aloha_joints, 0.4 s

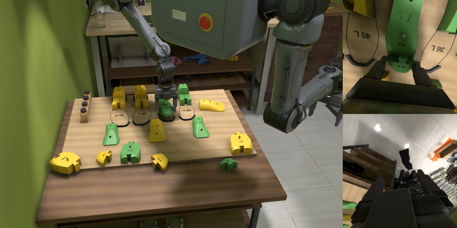R joints -1 0 4 101 1 -99 -5, 425 -276 162, 0 0 -100, 0 -100 0, 94. L joints 29 70 -101 113 -25 -39 -20, 155 337 62, 0 0 -100, 76 -65 0, 70. Torso joints 639. Base. Camera -768 -568 892, 61 57 -55, 68 -73 -1
[0.515, 1.214, -1.759, 1.970, -0.442, -0.676, -0.348, 0.75, -0.020, 0.002, 0.072, 1.756, 0.019, -1.736, -0.091, 1.00, 0.639, 0.000, 0.000, 0.000]

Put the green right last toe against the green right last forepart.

[0.490, 1.162, -1.764, 1.891, -0.400, -0.656, -0.372, 0.65, -0.020, 0.002, 0.072, 1.756, 0.019, -1.736, -0.091, 1.00, 0.639, 0.000, 0.000, 0.000]
